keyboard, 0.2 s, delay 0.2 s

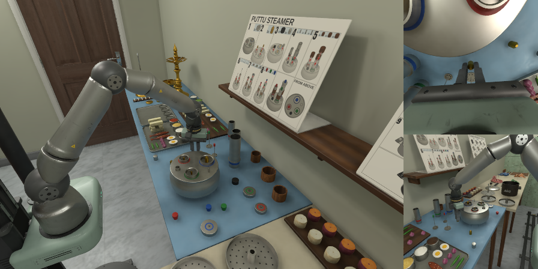R -52 610 837, 0 100 0, -99 0 14, 15. Base. Camera 1510, -2 52 85, 100 4 0

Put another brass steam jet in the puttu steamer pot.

> d1 r33 s27 x15
